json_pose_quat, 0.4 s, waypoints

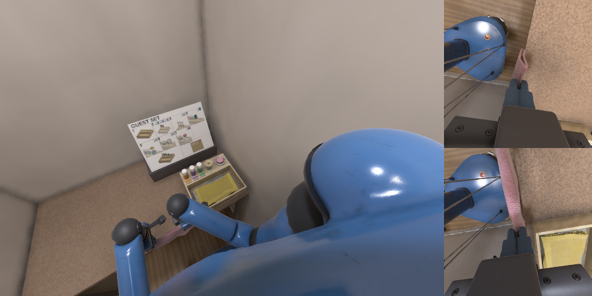R 332 8 152, 0 0 -100, 100 1 0, 6. L 333 173 150, 0 0 -100, 100 1 0, 4. Base. Camera 98 -35 911, 55 -31 -78, -49 -87 0
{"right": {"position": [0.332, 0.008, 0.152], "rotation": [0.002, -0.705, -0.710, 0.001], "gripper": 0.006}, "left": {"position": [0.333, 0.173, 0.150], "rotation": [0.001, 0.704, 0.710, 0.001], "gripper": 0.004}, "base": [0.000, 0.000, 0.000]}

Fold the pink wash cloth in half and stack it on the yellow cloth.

{"right": {"position": [0.331, 0.007, 0.152], "gripper": 0.007}, "left": {"position": [0.332, 0.172, 0.151], "gripper": 0.002}}
